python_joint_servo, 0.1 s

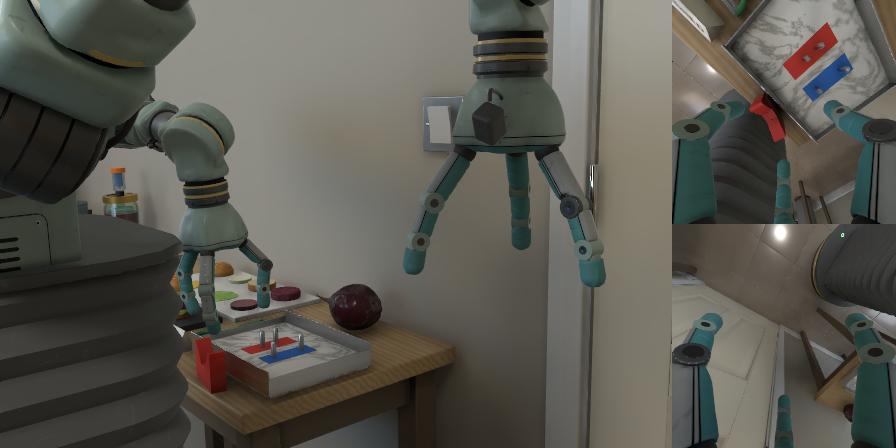R joints -25 131 20 118 -82 76 106, 397 -348 250, 0 0 -100, 0 100 0, 142, tips 0 -82 147, 71 41 147, -71 41 147. L joints 88 36 -97 133 -134 103 55, 370 122 104, 8 -2 -100, 98 -20 8, 99, tips 0 58 147, 50 -29 147, -50 -29 147. Torso joints 358. Base. Camera -84 -739 386, 60 78 -17, 79 -61 -3
right.servo_j([-0.445, 2.292, 0.353, 2.055, -1.425, 1.329, 1.853])
right.gripper.move(0.142)
right.move_thumb(0.000, -0.082, 0.147)
right.move_index(0.071, 0.041, 0.147)
right.move_middle(-0.071, 0.041, 0.147)
left.servo_j([1.538, 0.623, -1.691, 2.323, -2.331, 1.789, 0.953])
left.gripper.move(0.099)
left.move_thumb(0.000, 0.058, 0.147)
left.move_index(0.050, -0.029, 0.147)
left.move_middle(-0.050, -0.029, 0.147)
torso.move(0.358)
base.move(0.000, 0.000, 0.000)

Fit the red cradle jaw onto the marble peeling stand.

left.servo_j([1.509, 0.631, -1.755, 2.435, -2.561, 1.792, 1.079])
left.gripper.move(0.100)
